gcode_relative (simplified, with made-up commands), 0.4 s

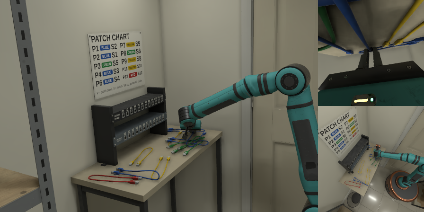R 770 -129 22, 30 -72 -62, 93 38 0, 13. Camera -175 1374 599, 60 -76 -23, -79 -61 -6

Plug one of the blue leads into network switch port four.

G91 G1 X-9.3 Y24.1 Z64.4 A0.0 B0.1 C5.2 S0.0
